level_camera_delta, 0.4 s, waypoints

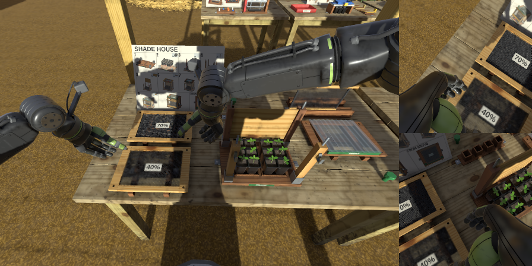R -20 420 381, -60 80 -2, 69 54 49, 78, tips 15 0 124, 21 93 126, 4 93 126, -12 94 122, -27 92 108. L -262 466 362, 70 71 0, 63 -62 -47, 78, tips 15 0 124, 21 -93 126, 4 -93 125, -13 -93 122, -27 -92 108. Base. Head 2 48. Camera 610, 0 74 67, 100 0 0

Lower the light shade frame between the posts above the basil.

R477584484474549496499t500501500i500500500m500500500r500500500l500500500 L475542507466463502499t500500500i500500500m500500500r500500500l499498499 B500500500
